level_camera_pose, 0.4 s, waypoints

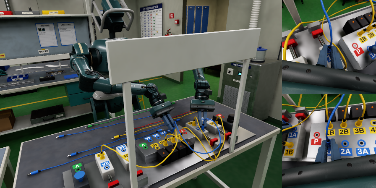R 127 457 727, 44 68 -58, -80 0 -61, 10. L 273 455 736, -13 69 -71, -98 0 19, 10. Base. Camera 530, -2 36 93, 100 4 0
R532614432544568442420500439010 L568614434487569429402500519010 B500500500

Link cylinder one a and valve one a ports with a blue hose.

R531619432543570443420500439000 L568619435487570430402500519000
